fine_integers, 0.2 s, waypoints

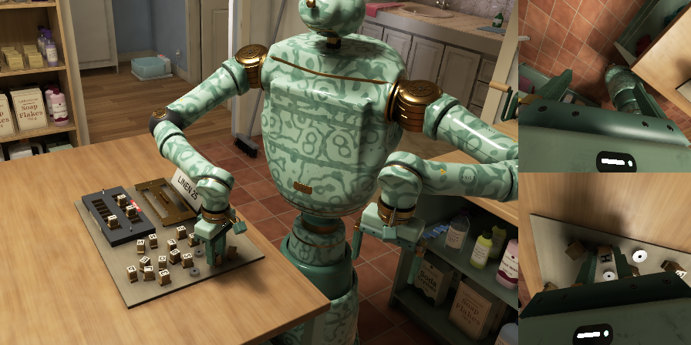R 444 -76 38, -1 0 -100, 100 6 -1, 32. L 396 322 182, 0 0 -100, 0 -100 0, 110. Base. Camera 1166 506 799, -73 -47 -49, -56 83 4
44393,-7614,3764,-21475,-22855,88,3176,39554,32204,18199,-31416,1,13,11000,0,0,0

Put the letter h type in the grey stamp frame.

44469,-7601,3754,-21495,-22870,25,3176,39561,32194,18197,-31415,1,6,11000,2,-9,3
